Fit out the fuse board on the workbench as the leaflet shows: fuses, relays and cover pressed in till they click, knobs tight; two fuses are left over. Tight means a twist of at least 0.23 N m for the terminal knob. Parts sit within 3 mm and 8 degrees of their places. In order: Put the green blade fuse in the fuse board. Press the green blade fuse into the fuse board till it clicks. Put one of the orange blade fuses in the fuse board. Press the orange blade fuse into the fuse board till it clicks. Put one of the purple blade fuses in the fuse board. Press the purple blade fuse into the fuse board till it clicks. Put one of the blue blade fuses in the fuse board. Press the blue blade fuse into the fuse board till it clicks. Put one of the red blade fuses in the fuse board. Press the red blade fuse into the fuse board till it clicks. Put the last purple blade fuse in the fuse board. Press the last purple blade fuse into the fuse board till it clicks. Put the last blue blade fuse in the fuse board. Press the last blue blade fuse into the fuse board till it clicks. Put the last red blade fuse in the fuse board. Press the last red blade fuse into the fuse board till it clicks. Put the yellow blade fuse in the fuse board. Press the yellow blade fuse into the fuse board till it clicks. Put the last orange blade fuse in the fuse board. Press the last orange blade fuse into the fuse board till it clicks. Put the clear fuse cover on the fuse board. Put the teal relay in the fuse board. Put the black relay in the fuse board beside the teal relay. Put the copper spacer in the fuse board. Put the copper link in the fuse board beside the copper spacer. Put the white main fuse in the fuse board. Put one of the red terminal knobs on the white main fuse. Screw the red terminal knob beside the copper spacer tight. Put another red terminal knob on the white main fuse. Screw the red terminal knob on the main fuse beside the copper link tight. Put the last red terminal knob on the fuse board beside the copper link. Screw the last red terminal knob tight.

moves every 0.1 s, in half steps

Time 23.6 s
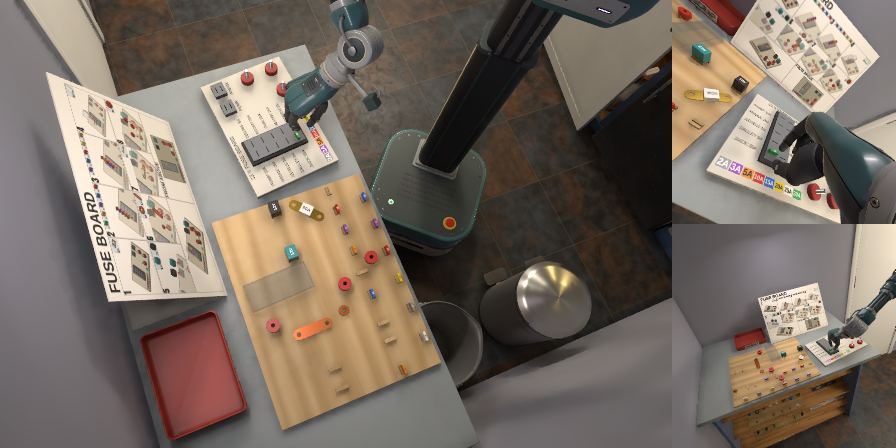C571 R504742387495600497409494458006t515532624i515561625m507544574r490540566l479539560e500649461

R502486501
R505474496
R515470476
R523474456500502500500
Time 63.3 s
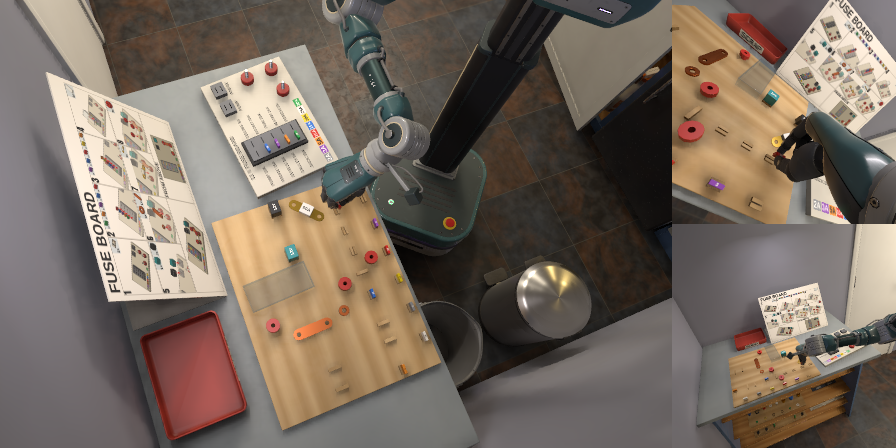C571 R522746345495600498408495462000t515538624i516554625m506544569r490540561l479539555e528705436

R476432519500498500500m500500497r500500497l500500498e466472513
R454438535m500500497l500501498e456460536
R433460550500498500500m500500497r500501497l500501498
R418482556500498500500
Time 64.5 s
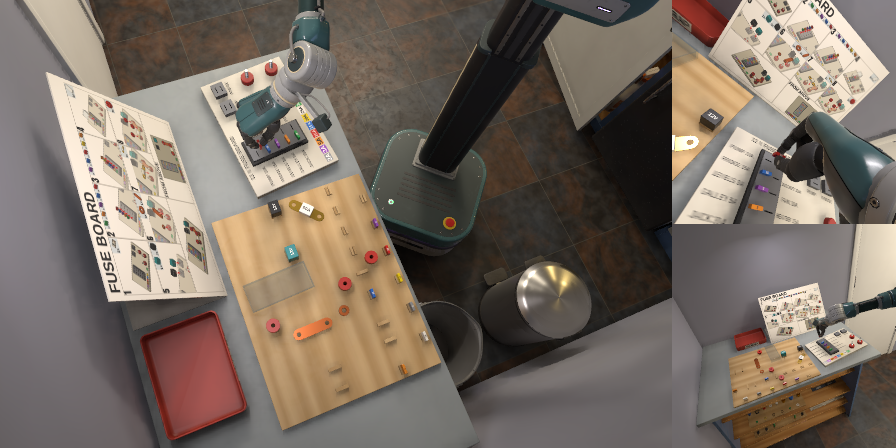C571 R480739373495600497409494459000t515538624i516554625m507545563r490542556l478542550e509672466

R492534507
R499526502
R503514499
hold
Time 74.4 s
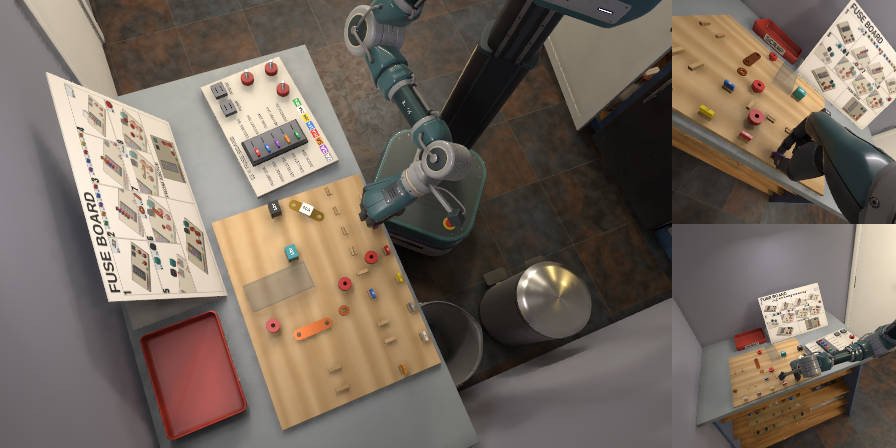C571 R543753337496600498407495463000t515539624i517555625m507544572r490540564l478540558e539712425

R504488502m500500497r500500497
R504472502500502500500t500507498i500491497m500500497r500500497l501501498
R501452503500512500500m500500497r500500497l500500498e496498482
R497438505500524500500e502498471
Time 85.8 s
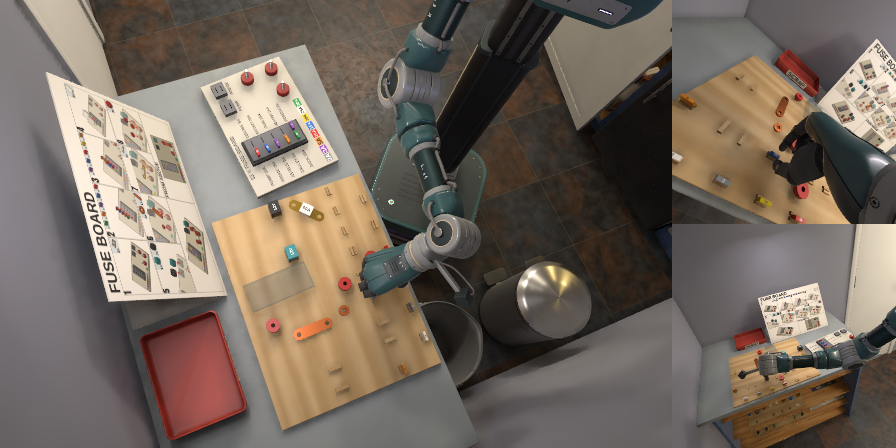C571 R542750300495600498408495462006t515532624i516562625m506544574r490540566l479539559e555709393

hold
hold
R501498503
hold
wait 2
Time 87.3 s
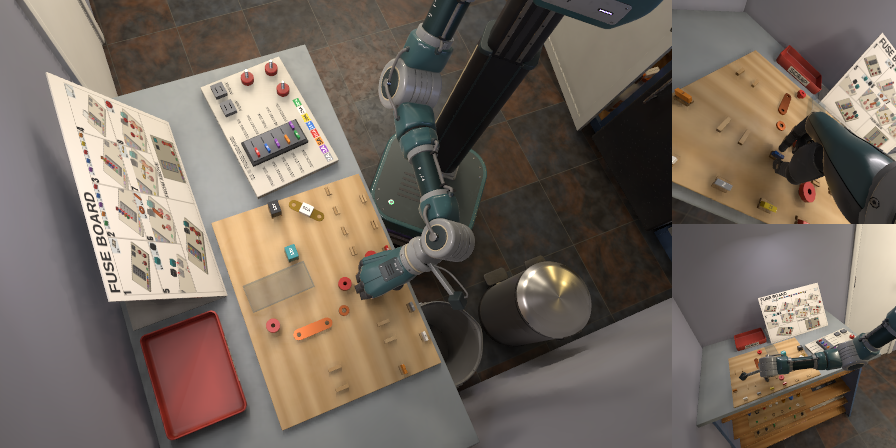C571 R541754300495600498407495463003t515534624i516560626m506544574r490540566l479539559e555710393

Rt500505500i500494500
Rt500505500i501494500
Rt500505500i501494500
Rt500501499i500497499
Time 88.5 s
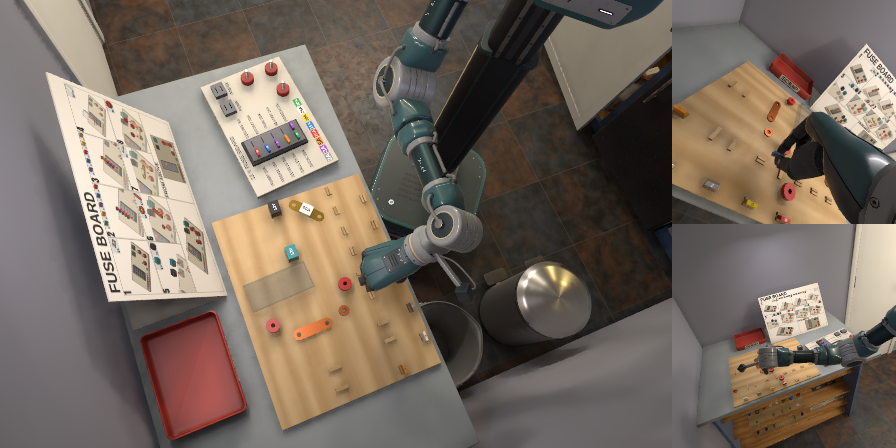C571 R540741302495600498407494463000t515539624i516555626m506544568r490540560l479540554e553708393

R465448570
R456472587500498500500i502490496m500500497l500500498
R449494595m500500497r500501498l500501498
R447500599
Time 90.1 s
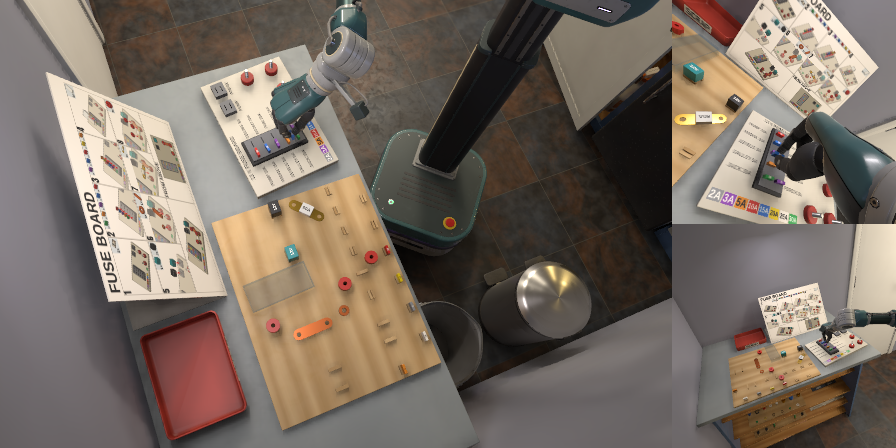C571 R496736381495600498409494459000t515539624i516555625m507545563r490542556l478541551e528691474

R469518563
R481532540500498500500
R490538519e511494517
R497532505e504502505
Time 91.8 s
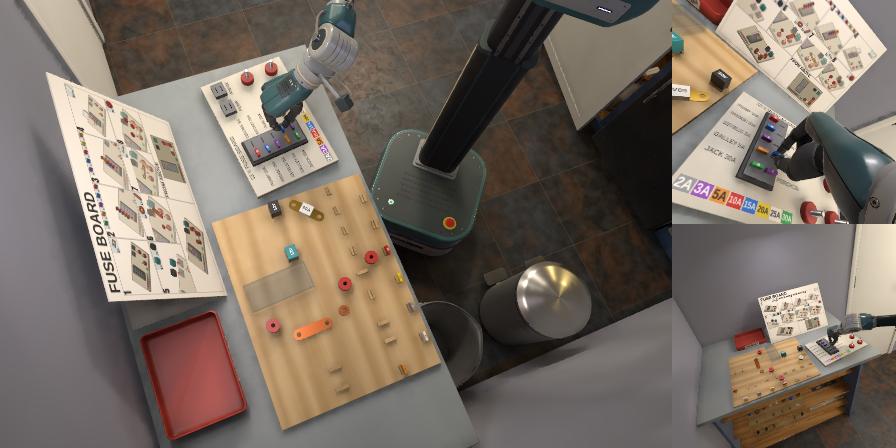C571 R491745388495600498409495458000t515539624i516555625m507545563r490542556l478541551e532688481

hold
hold
Rt503507498r500501500
hold
hold
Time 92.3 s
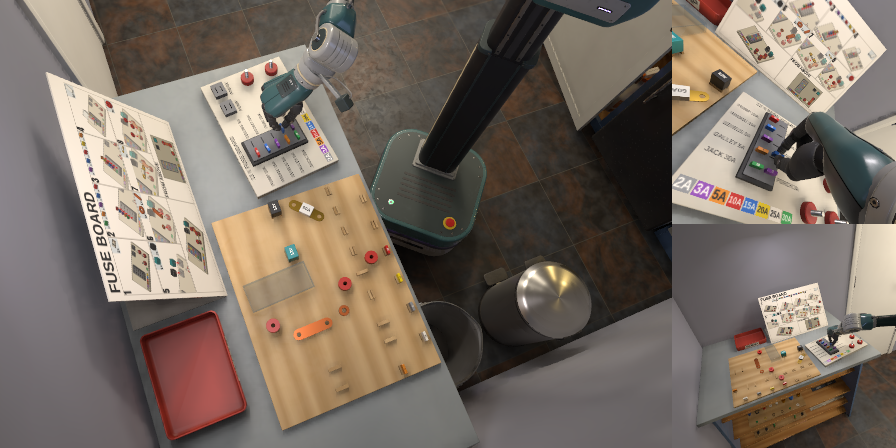C571 R491745388495600498409494458000t515539624i516554625m507545563r490543556l478541551e532688481

R502502501
R504504502
R504504502
R503504499
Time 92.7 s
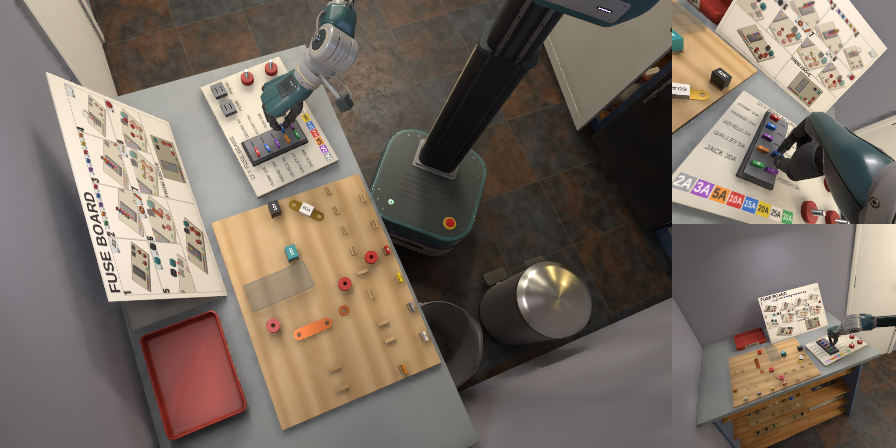C571 R491746389495600498409494458000t516539624i516554625m507545563r490543556l478541551e532688481

R501506498
R501506498
hold
hold
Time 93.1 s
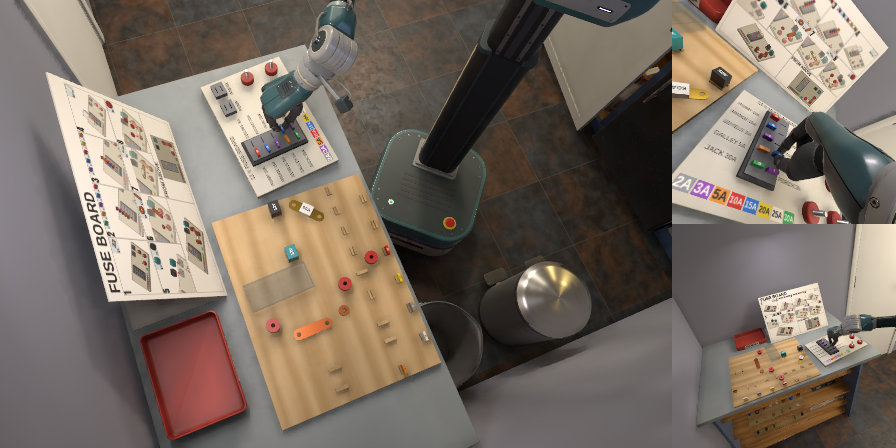C571 R491747389495600498409494458000t516539624i516554625m507545563r490543556l478541551e533689481

R503506499t501510497i501489496l500500501
R503508499t502516494i503483493
R503512499t503519493i504481492
R504514500
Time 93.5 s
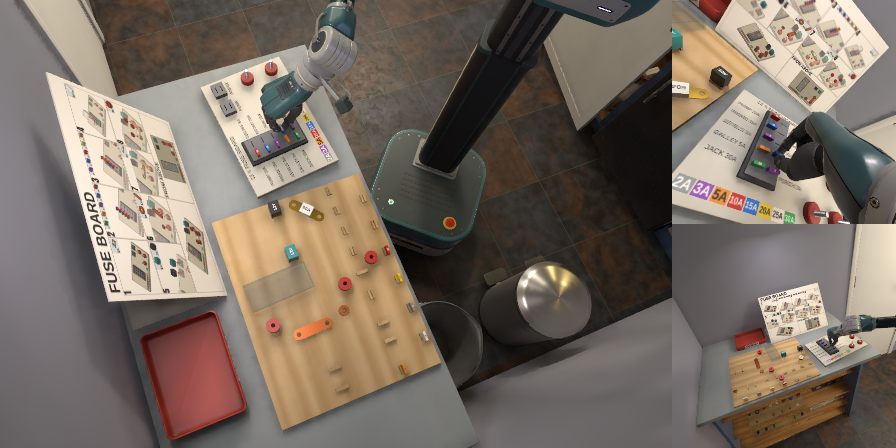C571 R491747389495600497409494459000t515539624i516553625m507545563r490543556l478541551e533689481

R505514498
hold
R503506499
R502498501
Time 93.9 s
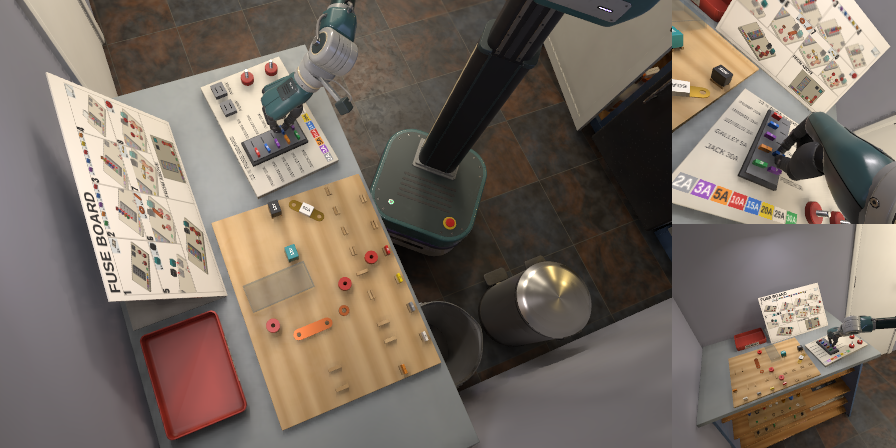C571 R491748389495600497409494458000t515540624i516554625m507545563r490543556l478541551e533689481

hold
hold
R503498499t502514495i503485494
R503496499t501505498i501495498
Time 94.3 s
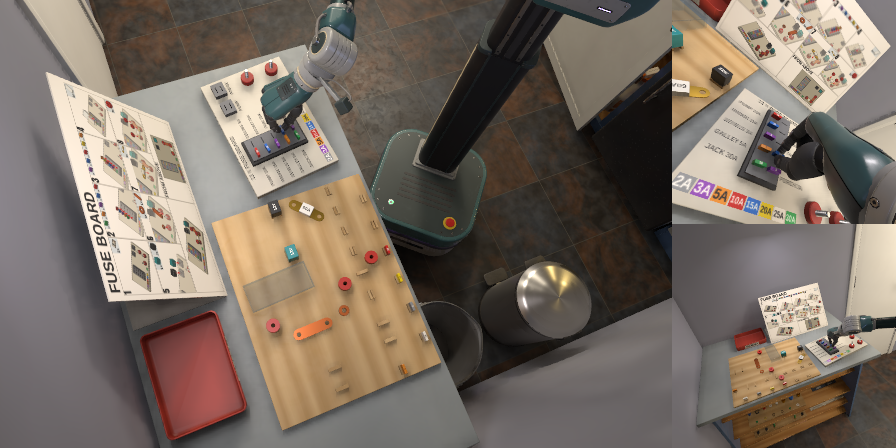C571 R491748389495600498409495458000t515539624i516554625m507545563r490543556l478541551e533689481

Rt500499500i500501500
R503496499t500499500i499501500
R503494499t500499500i499502500
R503492499t500498500
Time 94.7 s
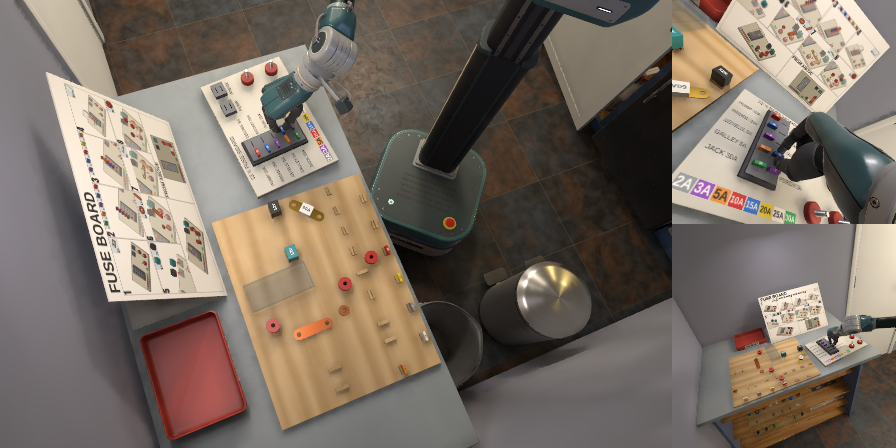C571 R491747388495600498409494458000t515537624i516556626m507545563r490543556l478541551e533689481

R502484501t500495500i499506500m500500502r500499501l500499501
R505478503t500495500m500501504r500500503l501499504
R517482507m500499506r500498506l500499503
R527490510m500499503r500499503l501498503
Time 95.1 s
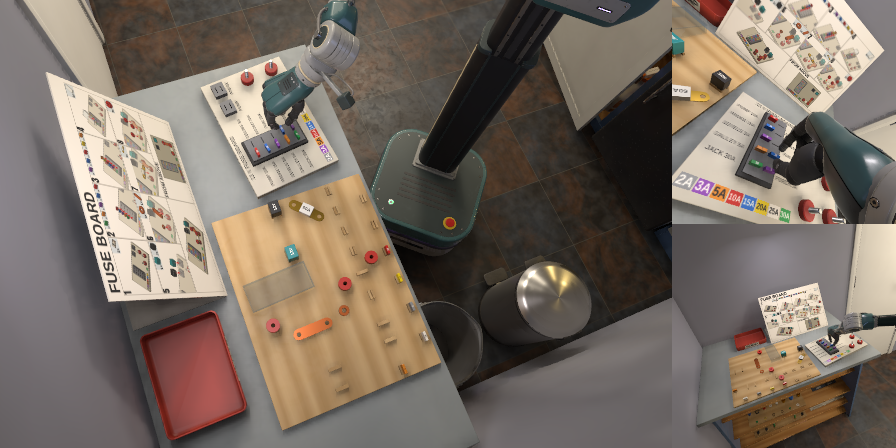C571 R492744389495600498409494458006t515532624i515562626m507545567r490542560l478540554e533688482

R523502508m500498505r500500502l501499504
R511510501m500499505r500500502l501499504e503500504
R503518499l500501503e500502500
R501520498r500500502l500500502e501504498
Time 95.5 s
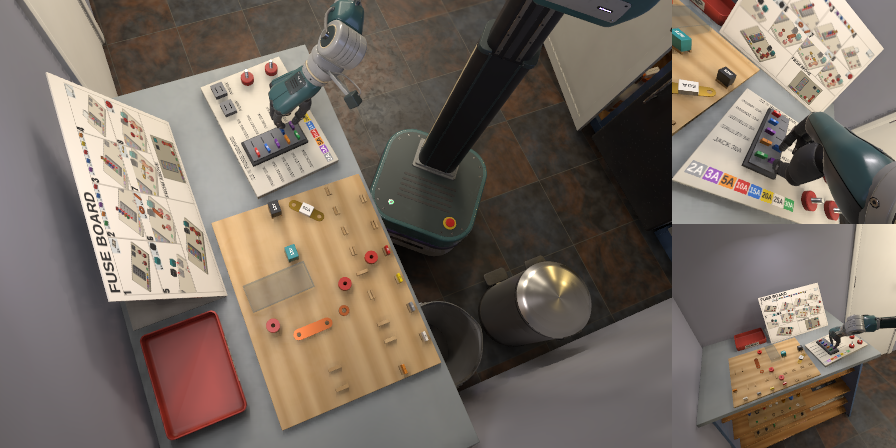C571 R495745390495600497409494458006t515532624i515562626m507543573r490541563l479539559e534688483

R504518500m499500501r500500502
R505514503i500501500
R504504502
R504492502r500499501
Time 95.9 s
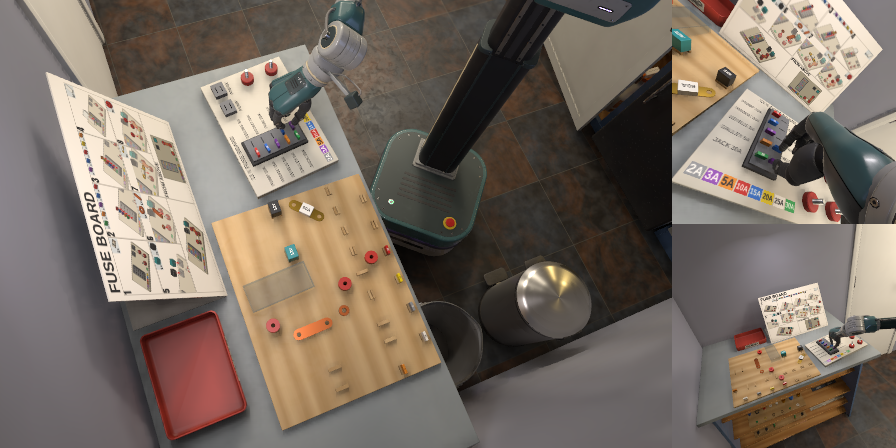C571 R495746390494600497409493458006t515532624i516562625m506543574r490541565l478539560e535688483

R502482501
R503474499r500499501
hold
R503492499
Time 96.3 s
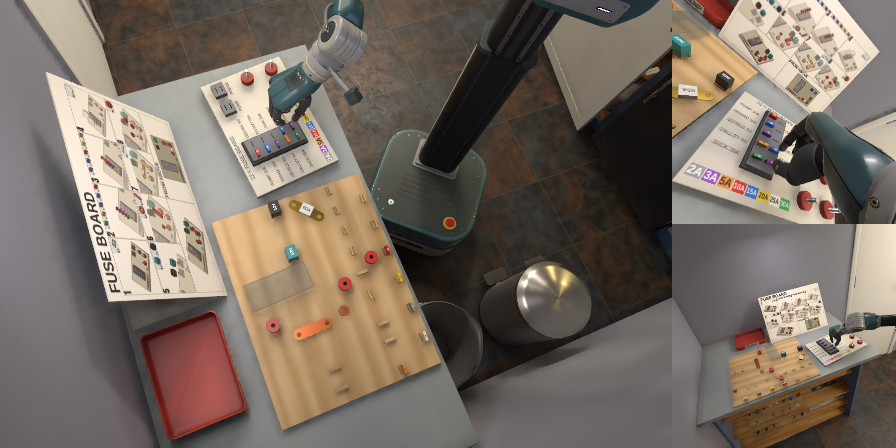C571 R495742390495600498409494458006t515532624i516562625m506543574r490540566l478539560e534687484

hold
hold
R503486499
R505472496
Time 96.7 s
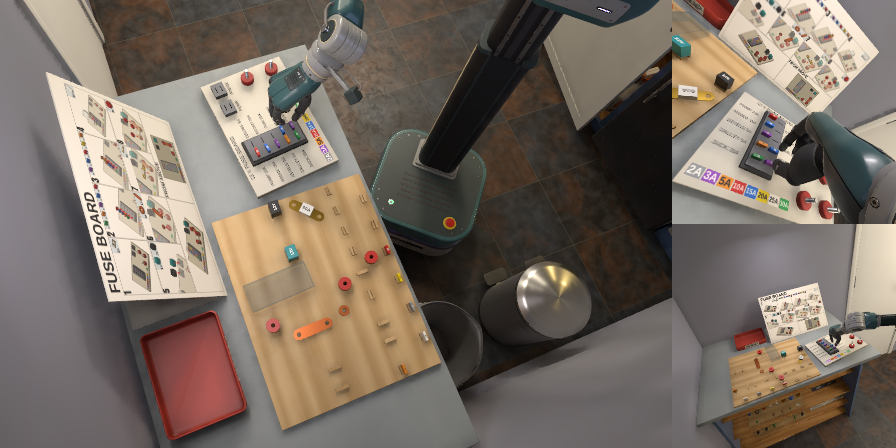C571 R495741390495600498409495458006t515532624i516562625m506543574r490540566l479539560e534687484

R520468479e483498484
R539472457e480514465
R555482434500502500500e482536441
R565492419e486554420
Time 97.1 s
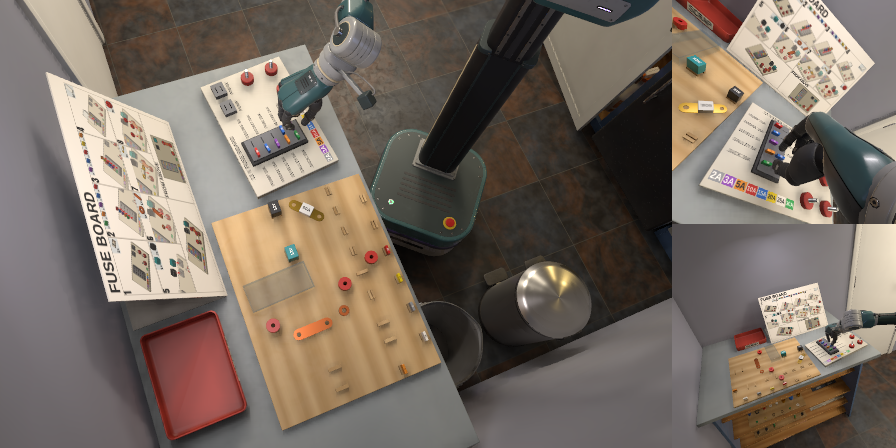C571 R502735382495600498409494459006t515532624i516562625m506543574r490540566l479539560e530690477

R574498412500502500500e497562408
R575498413e510564401
R574498412e519560397
R575498413500502500500e526556396
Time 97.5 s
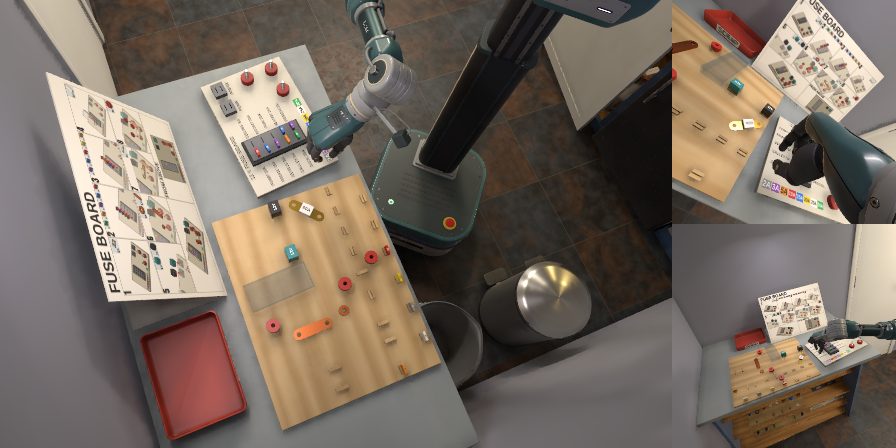C571 R517735364495600498409494460006t515532624i516562625m506543574r490540566l479539560e532704456

R575498413
R575498413
R575498413
R575496415498502499500
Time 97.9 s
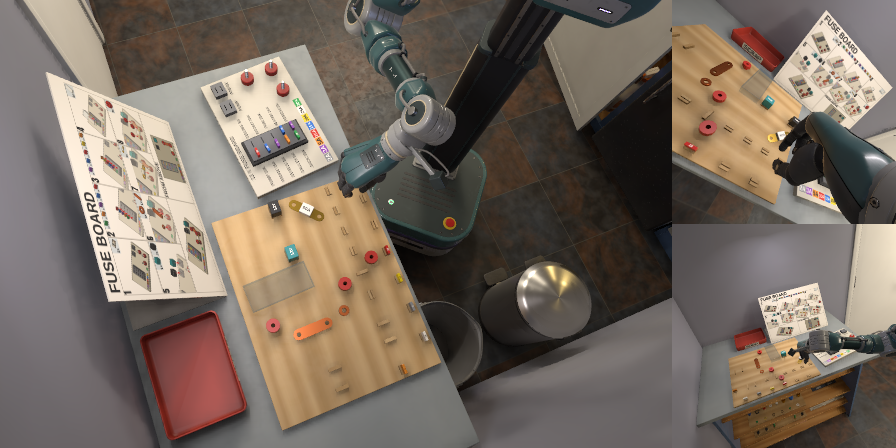C571 R532736345495600499408495461006t515532624i516562625m506543574r490540566l479539560e540713433

R574498417
R572504420e542508412
R561520433499500502500
R545538449
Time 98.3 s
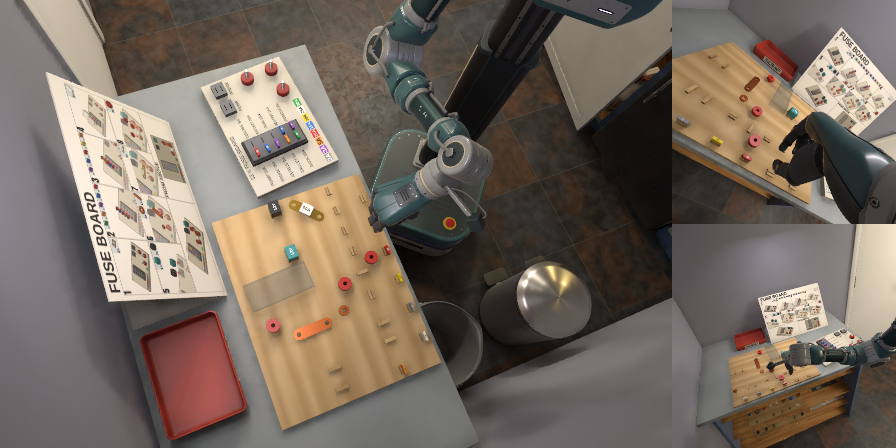C571 R547737328495600498408494462006t515532624i516562625m506543574r490540566l479539560e550716414

R528550472
R513550489498502499500
R504542500
R502530501
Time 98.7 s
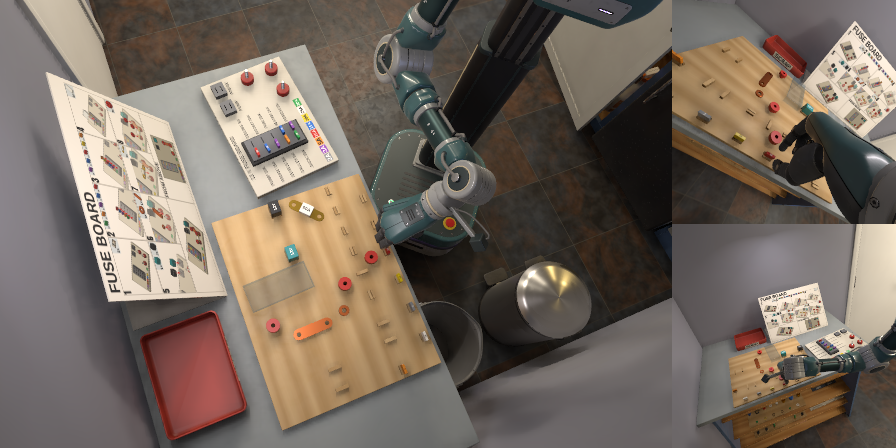C571 R550748324495600498407495463006t515532624i516562625m506543574r490540566l479539560e555717413

R502516501
hold
hold
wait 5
R503498504
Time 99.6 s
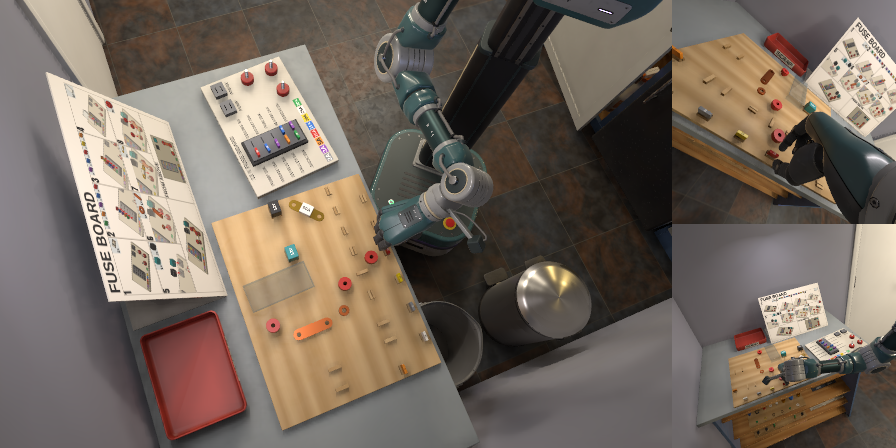C571 R550750324495600498407495463006t515532624i516562625m506543574r490540566l479539560e555717414

hold
hold
hold
R500508496500498500500
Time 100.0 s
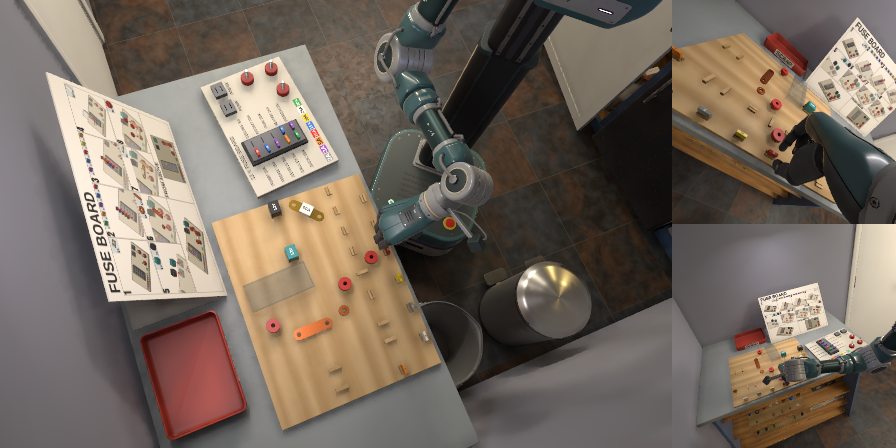C571 R550750325495600498407495463006t515532624i516562625m506543574r490540566l479539560e555717414

R498514492
R498516492
R502514496
R502510501
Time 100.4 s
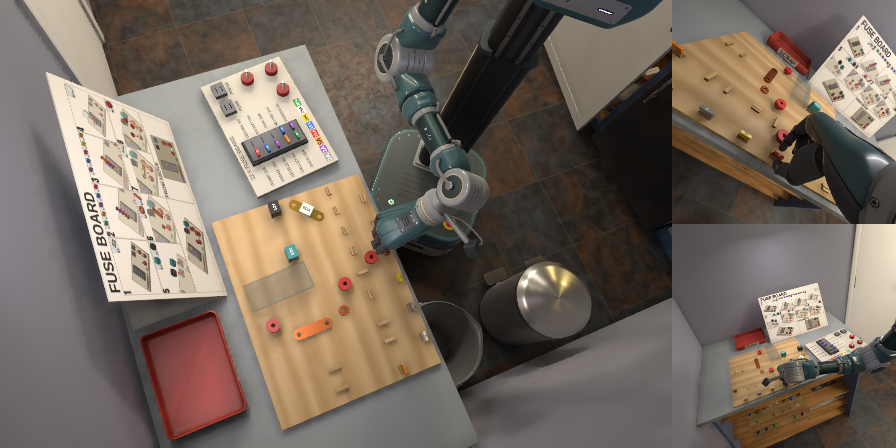C571 R549753323495600498408495462006t515532624i516562625m506543574r490540566l479539560e555717414

hold
hold
hold
Rt500504500i500496500
hold
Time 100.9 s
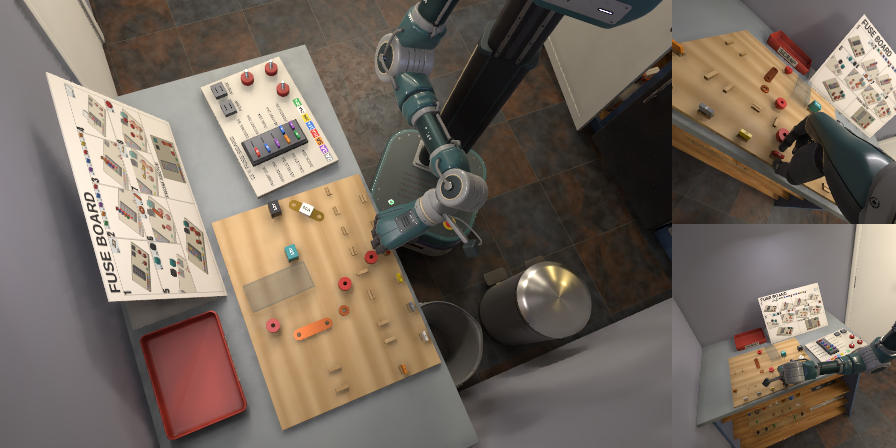C571 R549754323495600498408495462003t515534624i516560625m506543574r490540566l479539560e555717414

Rt500504500i500495500
Rt500504500i501495500
Rt500504500i501495500
Rt500504500i501495500
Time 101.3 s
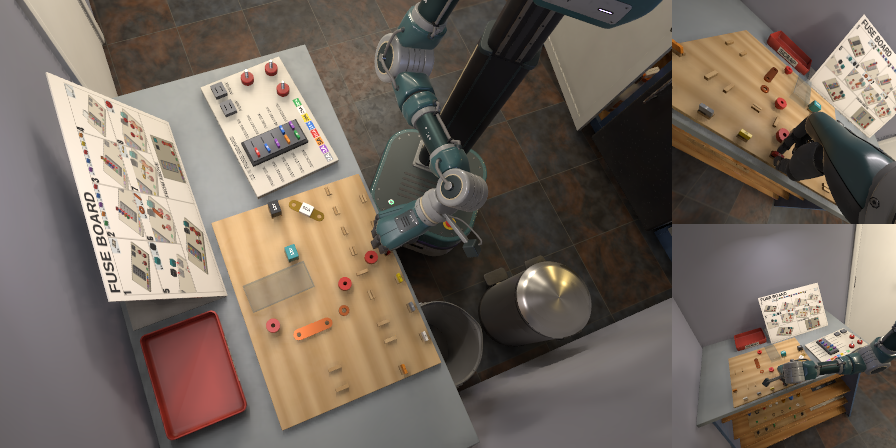C571 R549754323495600498408495462000t515537625i516555626m506543574r490540566l479539560e555717414

Rt500502499i500497499
Rt501506498i501493497m501500498r500500498l500500498
Rt501508497i502491496m501500497r500500497l501500497
Ri501492497m500500497r500500497
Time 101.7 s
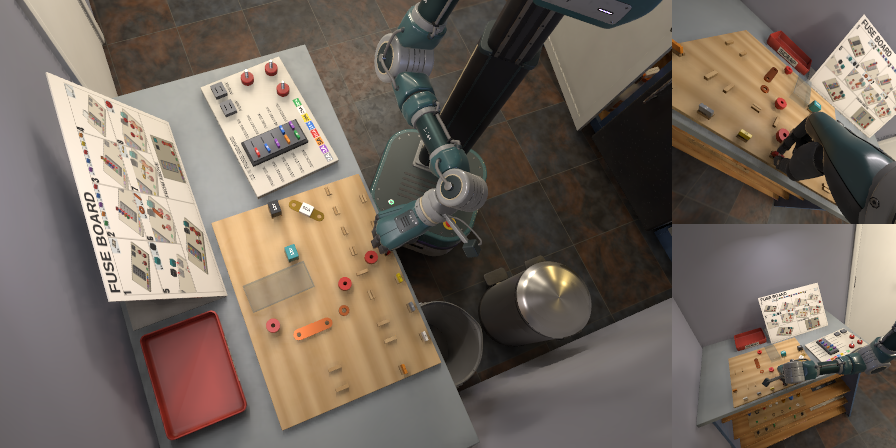C571 R549754323495600498408495462000t515538624i517554625m507543572r490540564l479539557e555717414

R504492502t500509497i501491497m500500497r500500497l501501497
R504478502m500500497r500500497
R504460502t501508498m500500497r500500497l500500498e487494491
R501442503m500500497r500500497l500500498
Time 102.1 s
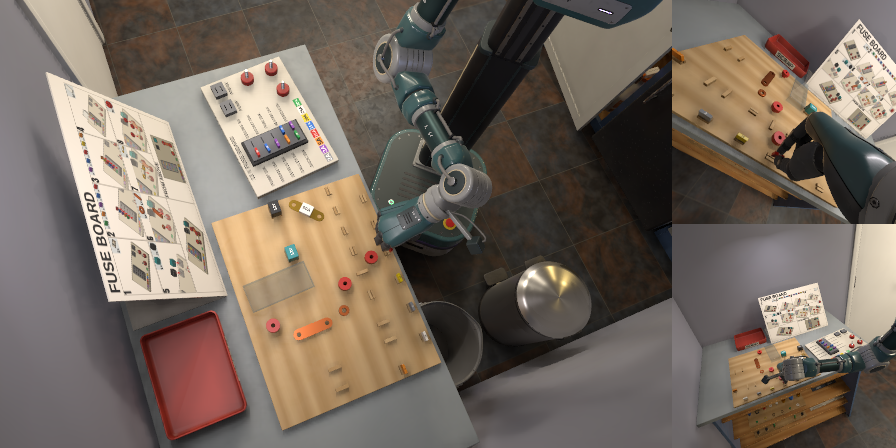C571 R549748323495600498408495462000t515539624i516554626m506543568r490540560l479540555e554717413

R488432514502498501500
R471430534m500500497r500501497l500501498
R449448554
R433474571500498500500
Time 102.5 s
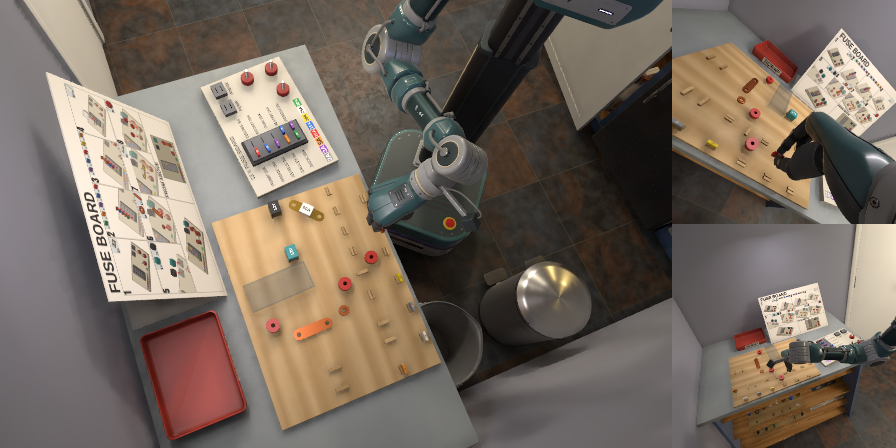C571 R541735331495600498408494461000t515539624i516554626m506543565r490541557l478540552e548715416

R426492576t501508497m500501498r500501499l500501499e443486585
R425498578e445478591
R425500578e451474592
R425502578m500501499r499501499l500501499e454468596
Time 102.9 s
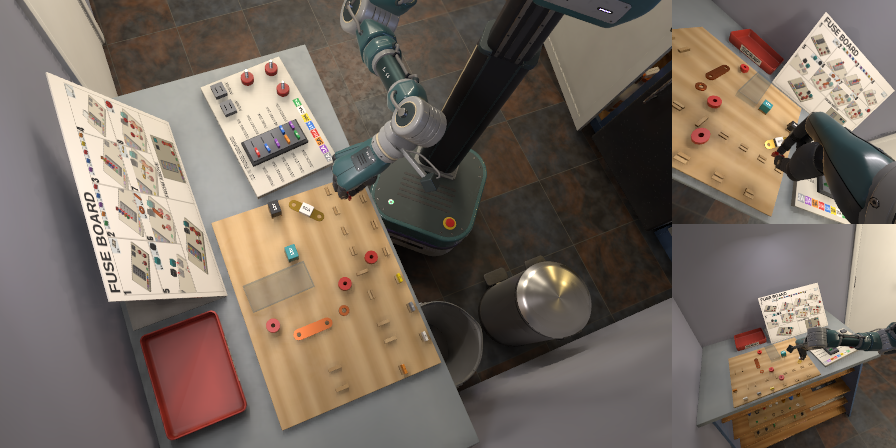C571 R524735348495600498408494460000t515539624i516554626m506545563r490542557l478541551e537711435

R425502578500498500500
R423500577
R424500580
R424500580502500501500
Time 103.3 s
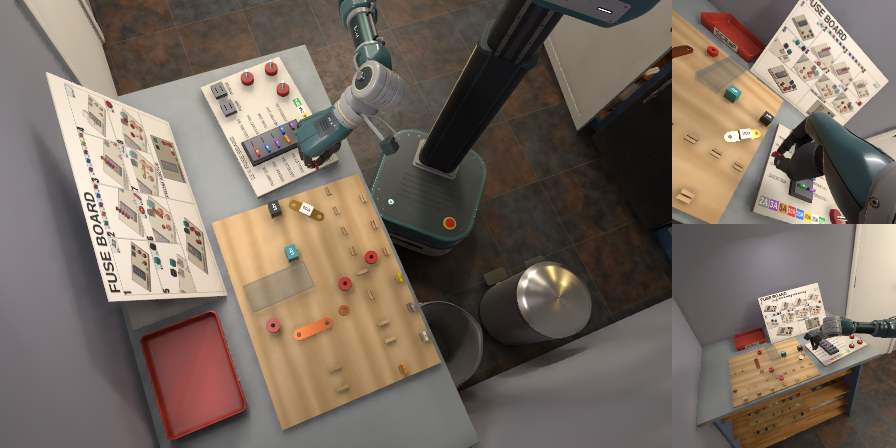C571 R508735364495600498409494459000t515539624i516554626m506545563r490542556l478542551e529702455

R425500578502498501500
R426500576
R430502572
R439508563e502456560
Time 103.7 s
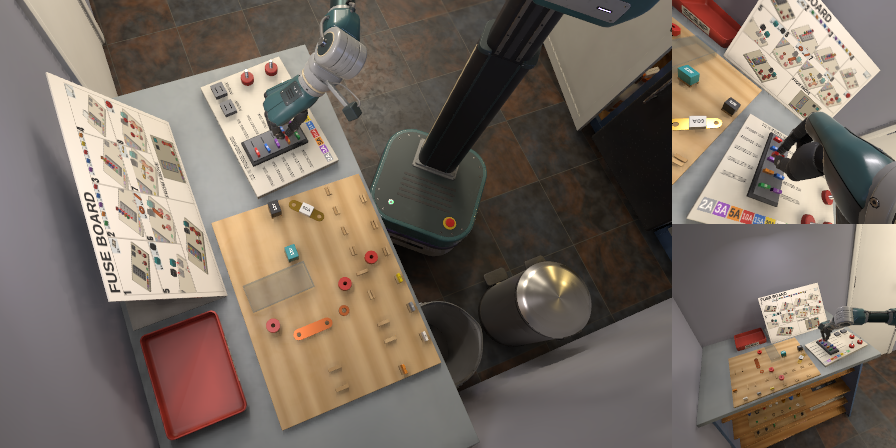C571 R492735379495600498409495458000t515539624i516554626m506545563r490542556l478542551e527690472

R454520548e506470544
R470532531501498503500
R486536518
R497532505
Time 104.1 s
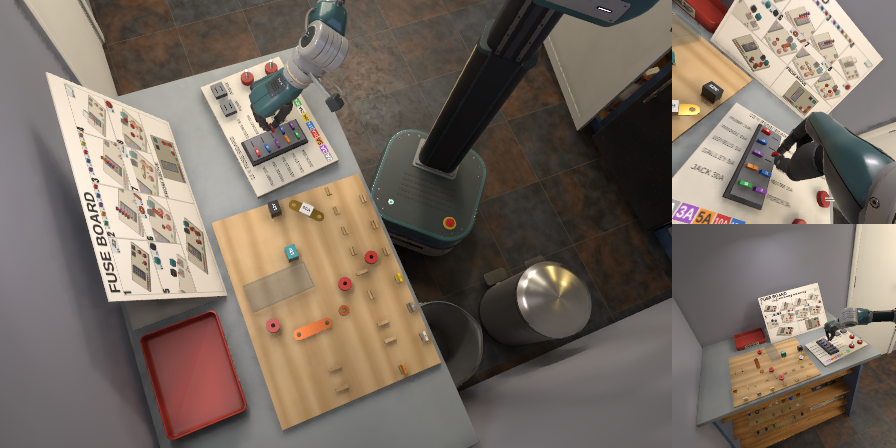C571 R486741386494600498410494457000t515539624i516554626m506545563r490542556l478542551e528687479

R502522501
hold
hold
hold
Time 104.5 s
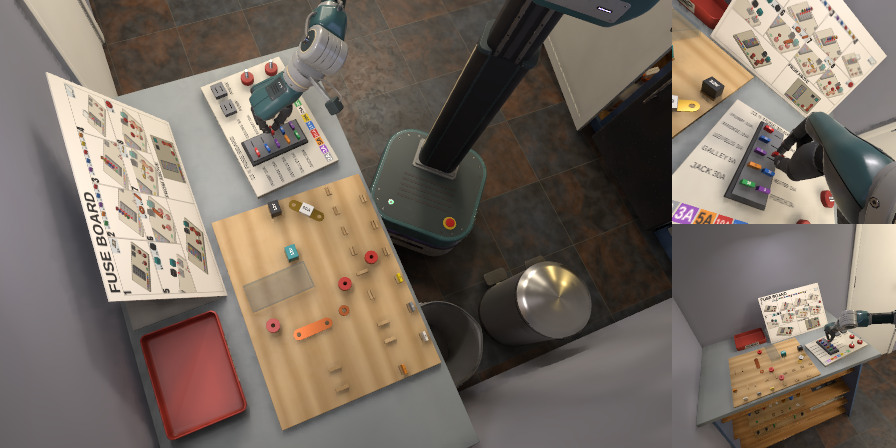C571 R486744386494600498410494457000t515539624i516554626m506545563r490542556l478542551e529688478

R503512499
R502522496
R501516498
hold
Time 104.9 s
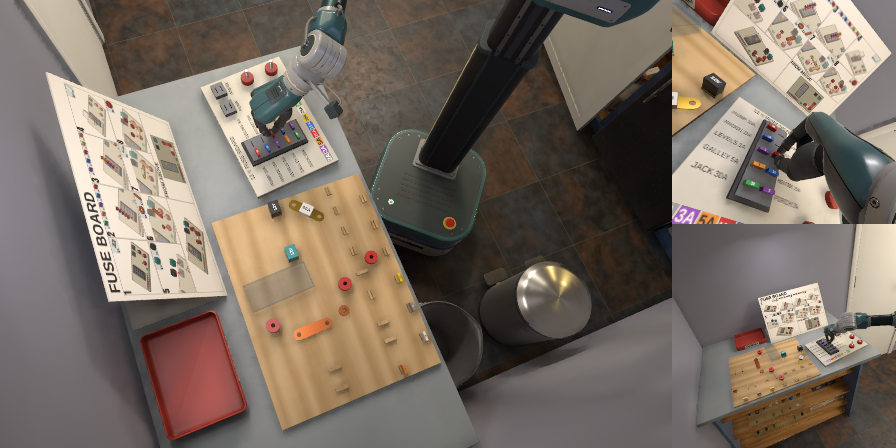C571 R486746385494600498410494458000t515539624i516554626m506545563r490542556l478542551e530690478

hold
R503502499
hold
hold
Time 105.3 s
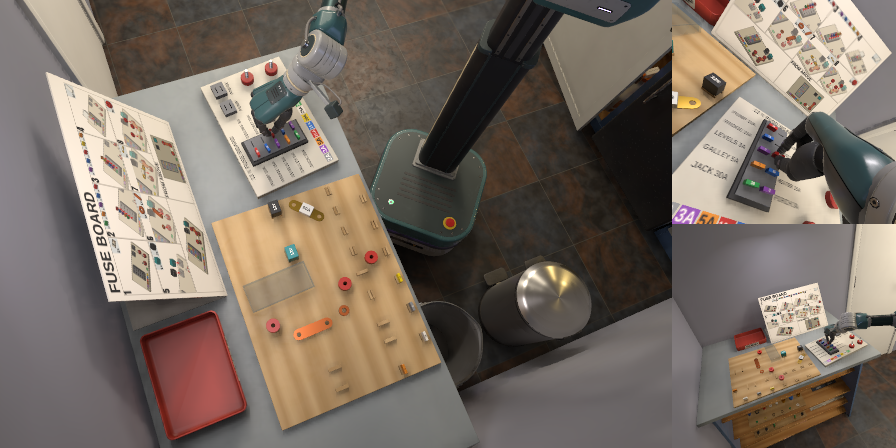C571 R486746385494600498410494458000t515539624i516554626m506545563r490542556l478542551e530690478

hold
R504500502t502508498r500501500
R504498502
R504500502
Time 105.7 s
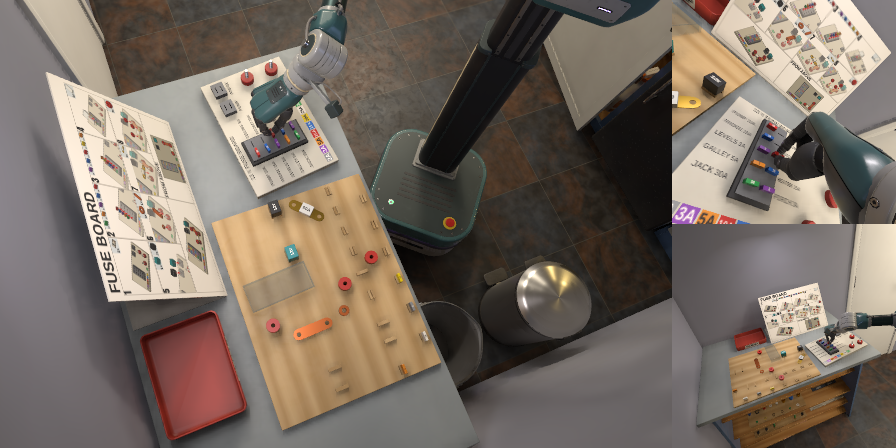C571 R486746386494600498410494458000t515539624i516554626m506545563r490543556l478542551e530689478

R503504499
R503506499
R503508499
hold
